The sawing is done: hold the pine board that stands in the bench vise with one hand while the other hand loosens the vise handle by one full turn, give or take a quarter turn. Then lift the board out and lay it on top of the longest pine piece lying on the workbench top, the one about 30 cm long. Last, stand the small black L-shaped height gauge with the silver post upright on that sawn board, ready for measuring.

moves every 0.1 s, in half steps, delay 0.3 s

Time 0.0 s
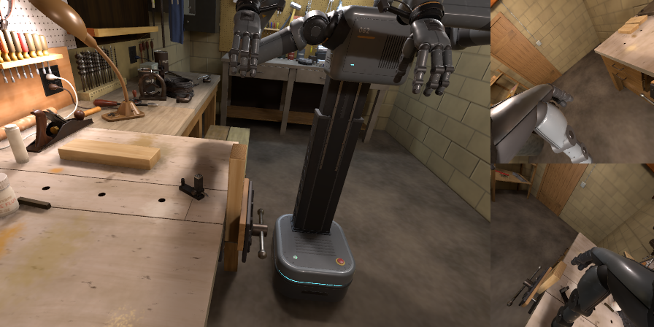C528 R504527435500600500495500400096t517487622i529606624m506607625r482607621e498534530 L596524409500600500505500600096t517513622i529394623m506393625r482393621e689486439

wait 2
Rr501490501
Rr504458495
Rr505437468
Rr504449449
Rr501477454
hold
L500500500
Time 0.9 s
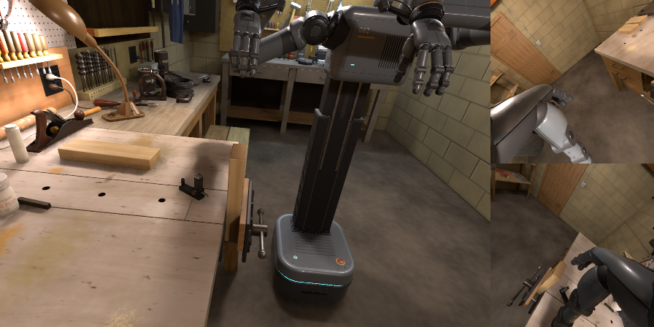C528 R504527435500600500495500400096t517487622i529606624m506607625r486563614e498534530 L596524409500600500505500600096t517513622i529394623m506393625r482393621e689486439

Rr500500497
R489496488500506500500
R471492471500516500500
R454488453500524500500
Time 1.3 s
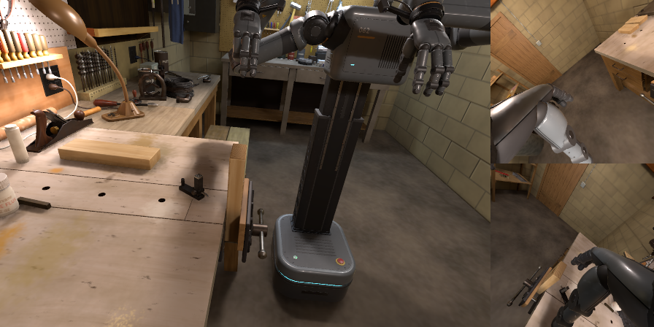C528 R504527435500600500495500400096t517487622i529606624m506607625r487540568e498534530 L596524409500600500505500600096t517513622i529394623m506393625r482393621e689487439

R441484440500530500500
R434482433500534500500
R432480429499536502500
R431480431499536502500
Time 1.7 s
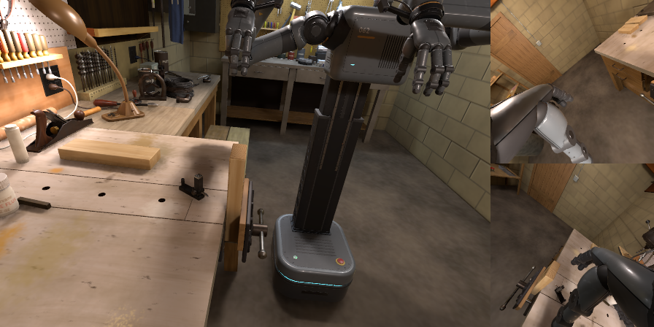C528 R498525429500600500485500401096t517487622i529606623m506607625r487540566e496530526 L596524409500600500505500600096t517513622i529394623m506393625r482393621e689487439

R432480432499536502500
R443484441499532502500
R453486452499526502500
R469492470497516501500
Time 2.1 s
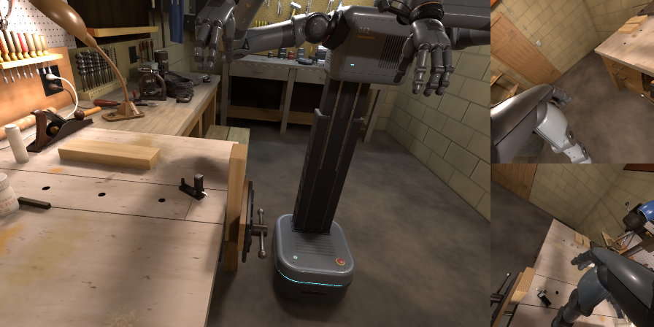C528 R483521414500600501460501409096t517487622i529606623m506607625r487540566e491518515 L596524409500600500505500600096t517513622i529394623m506393625r482393621e689487439

R488496490
hold
R502498501
hold
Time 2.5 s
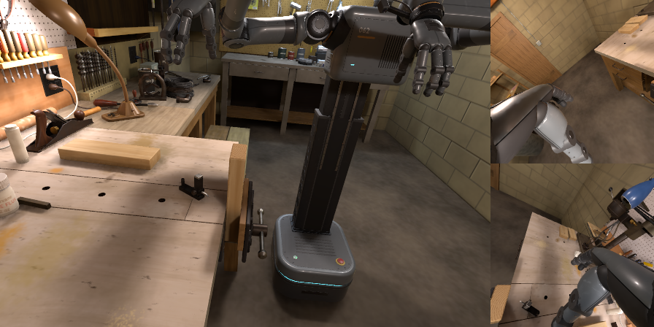C528 R473518404500600501443501418096t517487622i529606623m506607625r487540566e491510506 L596525408500600500505500600096t517513622i529394623m506393625r482393621e689486439

hold
hold
hold
R502500501
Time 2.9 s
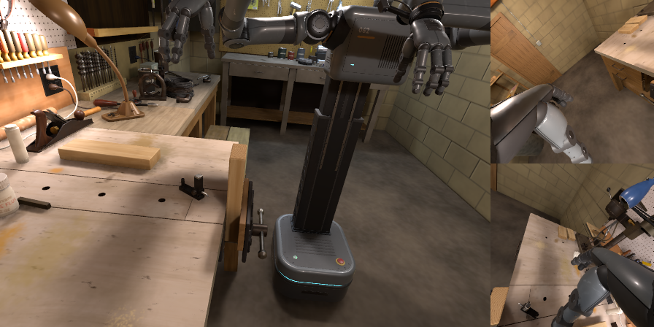C528 R473518404500600500443500418096t517487622i529606623m506607625r487540566e491510506 L596524409500600500505500600096t517513622i529394623m506393625r482393621e689487439

hold
hold
hold
R501502498 L500502500
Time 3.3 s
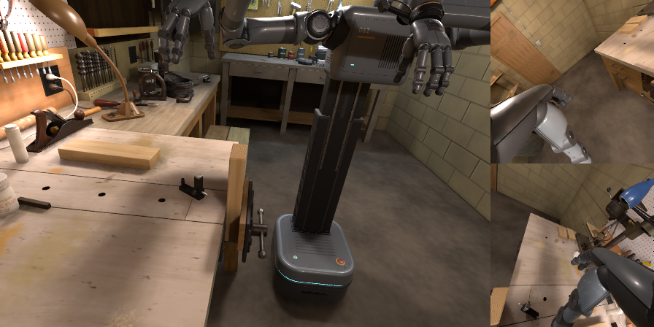C528 R473518404500600500443500418096t517487622i529606623m506607625r487540566e491510506 L596524409500600500505500600096t517513622i529394623m506393625r482393621e689487439

R500510500e499504502 L500510500e500510500
R500518500e499514502 L502520501e500520500
R500528500e500526500 L502528501e500528500
R500536500e500534500 L500534500e500534500
R500544500e500540500 L500544500e500540500
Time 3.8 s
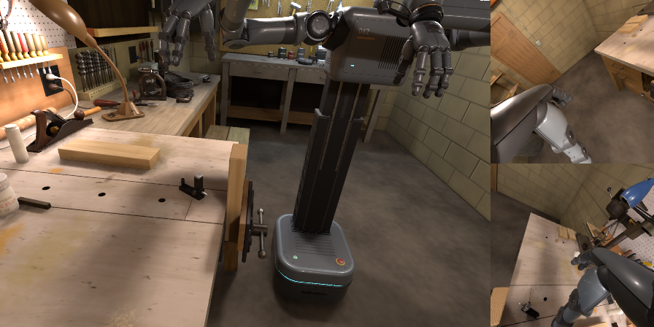C528 R473520403500600500443500418096t517487622i529606623m506607625r487540566e491510506 L596526409500600500505500600096t517513622i529394623m506393625r482393621e689487439

R500546500e500542500 L500546500e500542500
R502542501e500540500 L500542500e500542500
R502540501e500540500 L500540500e500540500
R499538502e500538500 L500538500e500538500
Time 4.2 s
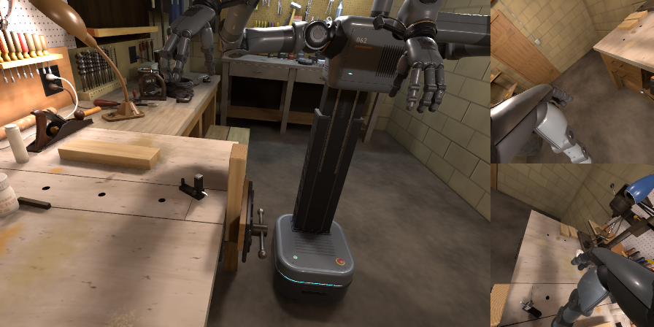C528 R473529403500600500443500418096t517487622i529606623m506607625r487540566e491518506 L596535409500600500505500600096t517513622i529394623m506393625r482393621e689495439

R499536502e501536498 L500536500e499536502
R500538500e501538498 L500538500e500538500
R500532500e499532497 L500530500e500534500
R502534501e498534499 L500532500e500536500
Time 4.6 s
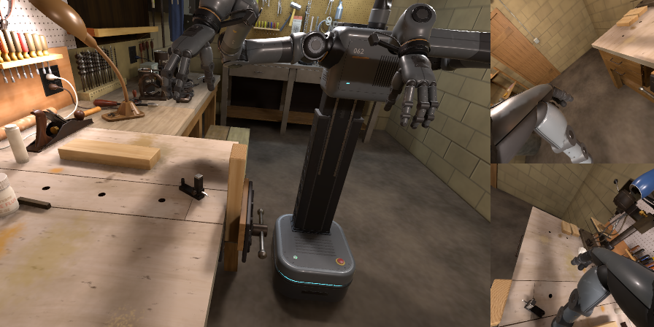C528 R473538403500600500443500418096t517487622i529606623m506607625r487540566e491527506 L596544409500600500505500600096t517513622i529394623m506393625r482393621e689504439

R502540501e501540498 L502540501e501540503
R500544500e501544498 L502544501e500544500
R500536500e501536498 L500536500e500538500
R500530500e500530500 L500532500e500532500
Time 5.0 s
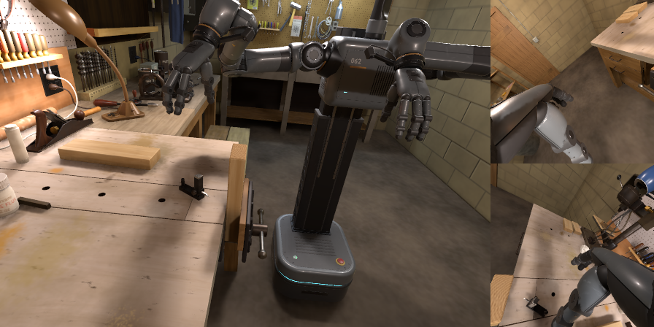C528 R473546403500600500443500418096t517487622i529606623m506607625r487540566e491535506 L596552409500600500505500600096t517513622i529394623m506393625r482393621e689512439

R502532501e500532500 L500532500e500532500
R502532501e499532497 L502532501e500532500
R500532500e499532497 L500534500e500532500
R500534500e498534499 L500534500e500534500
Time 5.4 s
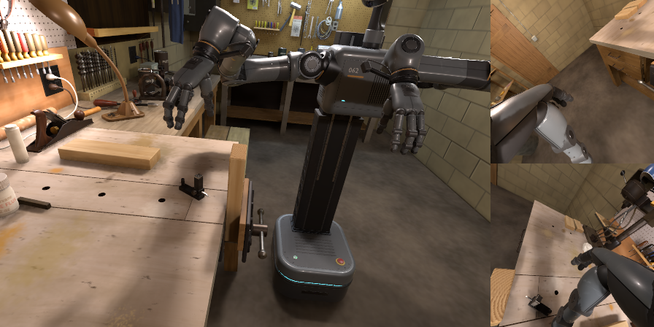C528 R473554403500600500443500418096t517487622i529606623m506607625r487540566e491543506 L596560409500600500505500600096t517513622i529394623m506393625r482393621e689520439

R500540500e500540500 L500540500e500540500
R500538500e501538498 L500538500e500540500
R500534500e500532500 L500534500e500534500
R502534501e500534500 L502532501e500532500
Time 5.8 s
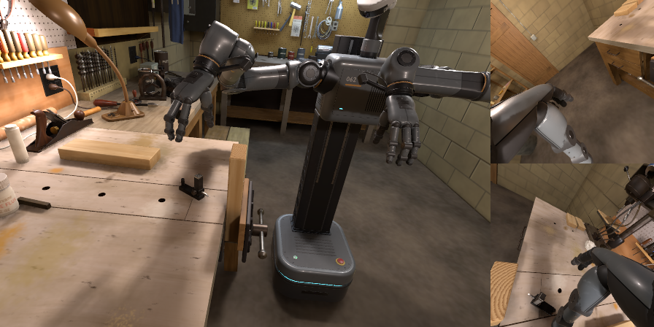C528 R473562403500600500443500418096t517487622i529606623m506607625r487540566e491551506 L596568409500600500505500600096t517513622i529394623m506393625r482393621e689528439

R502532501e500532500 L502530501e500532500
R500530500e498530499 L500530500e500532500
R500536500e499536497 L500536500e500536500
R500536500e499538497 L500536500e500538500
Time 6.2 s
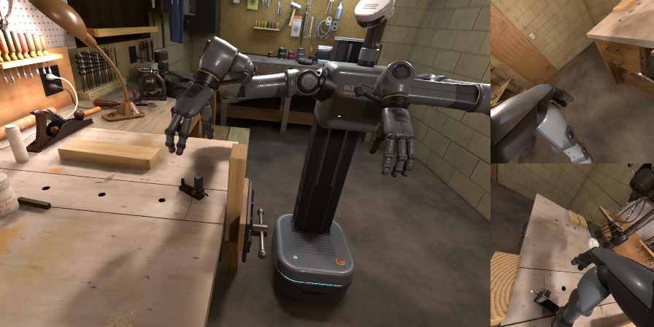C528 R473570403500600500443500418096t517487622i529606623m506607625r487540566e491559506 L596576409500600500505500600096t517513622i529394623m506393625r482393621e689536439

R500532500e499536497 L500534500e500538500
R499528502e499534497 L500528500e500534500
R500520500e499524497 L500520500e500524500
R502510501e499512497 L502510501e502510501
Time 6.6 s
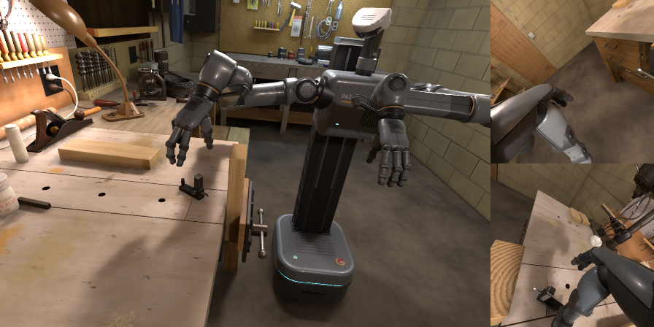C528 R473577403500600500443500418096t517487622i529606623m506607625r487540566e491566506 L596583409500600500505500600096t517513622i529394623m506393625r482393621e689544439

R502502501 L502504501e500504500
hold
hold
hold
